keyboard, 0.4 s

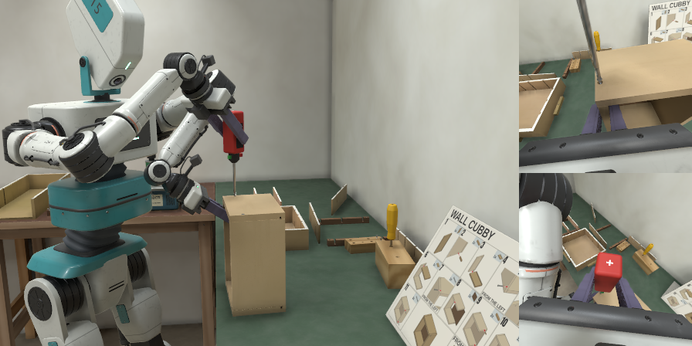R -65 172 1341, 44 71 55, 78 0 -63, 42. L -59 403 1336, 81 57 13, 16 0 -99, 15. Base. Camera 577, 0 20 98, 100 2 0

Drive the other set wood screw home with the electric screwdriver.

R> f3 x40 L> x15
